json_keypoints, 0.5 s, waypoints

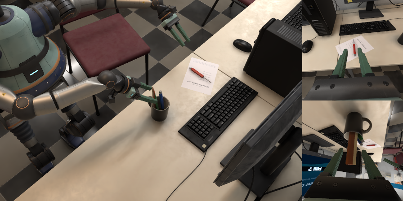R 516 284 172, 38 65 -66, -87 49 -2, 58. L 404 644 142, 86 0 -50, -1 -100 0, 30. Camera 973 -276 1172, -36 44 -82, 73 68 4
{"right": {"points": [470.3, 205.5, 251.2, 549.9, 264.4, 173.1, 482.5, 302.8, 171.8]}, "left": {"points": [300.4, 644.8, 202.7, 403.9, 619.3, 142.2, 404.2, 669.2, 142.2]}}

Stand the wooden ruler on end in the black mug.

{"right": {"points": [438.9, 151.0, 318.9, 522.2, 207.8, 240.9, 447.4, 250.4, 239.5]}, "left": {"points": [300.5, 644.6, 202.9, 404.0, 619.1, 142.3, 404.3, 669.0, 142.4]}}
